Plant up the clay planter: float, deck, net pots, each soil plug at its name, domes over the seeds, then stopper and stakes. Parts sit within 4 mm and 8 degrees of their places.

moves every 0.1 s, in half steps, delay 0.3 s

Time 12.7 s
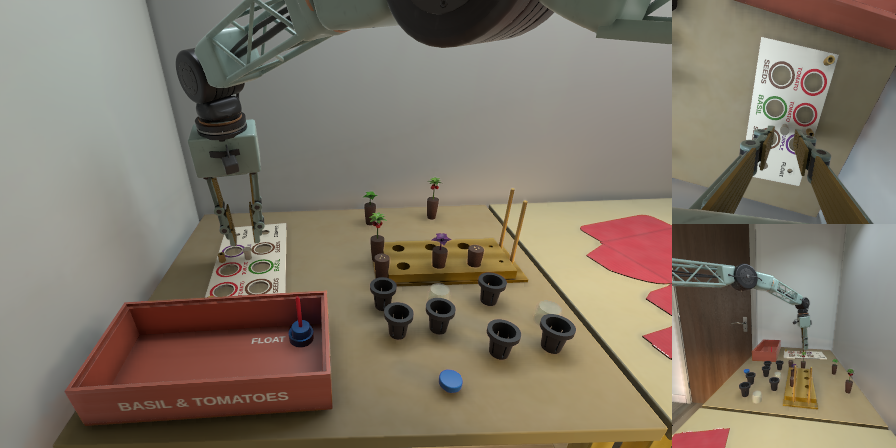C529 R445602431498599513401500483039e528491338

R500512500
R500524500
R499538501
R499540501
R500536500
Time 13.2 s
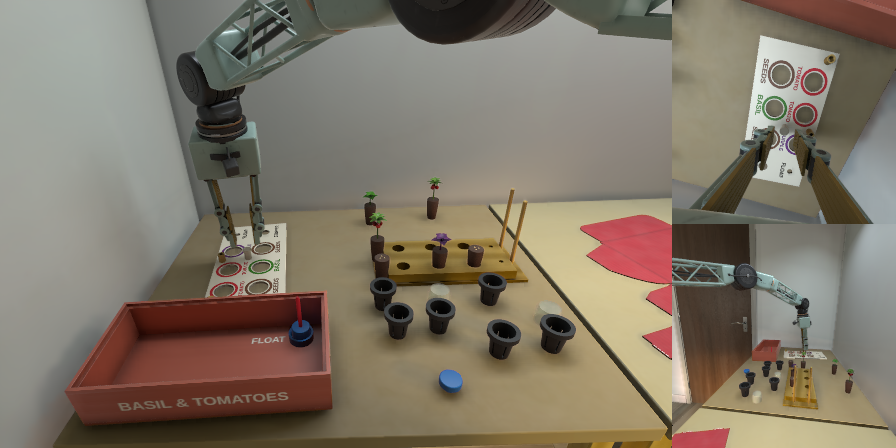C529 R445604431498599514402500483039e528490338

R500522500500500500472
R500510500
R499508501
hold
hold
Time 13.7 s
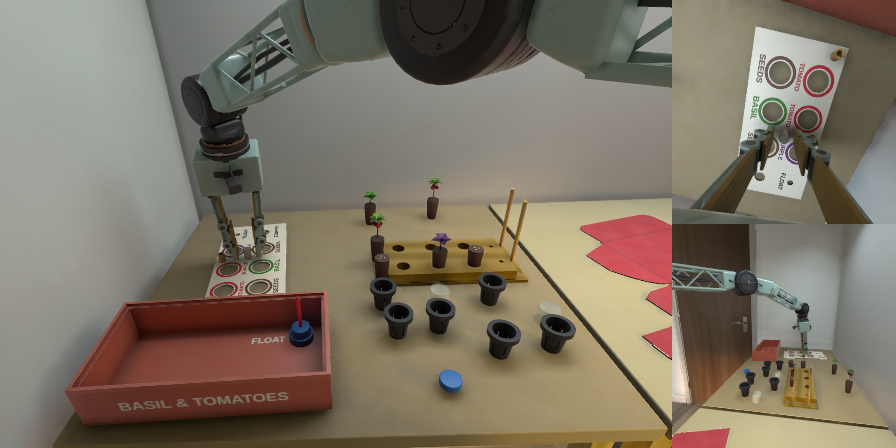C529 R445612431498599513401500483039e527498339

hold
hold
hold
R500486500
R500470500
R500438500
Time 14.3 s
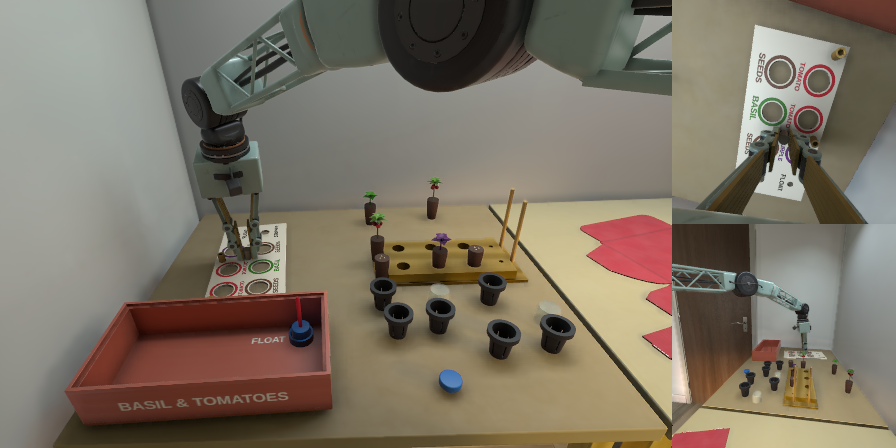C529 R445613431498599513401500483019e527499339

R503420497500500500500
R504406487
R507412479500502500500
R509432470499512499500
R511456463499524499500
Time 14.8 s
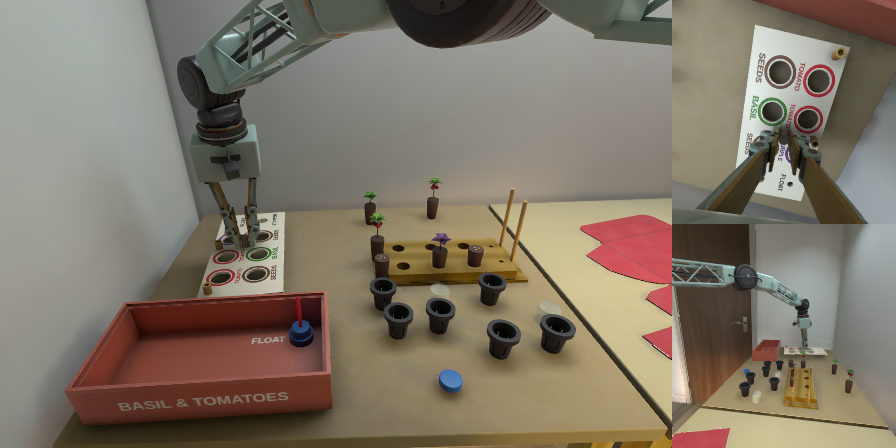C529 R445602431497599514402500483019e528489338

R513474454497532497500
R516480449497536497500
R516486446499538499500
R515492442499538499500
R512496442497536497500
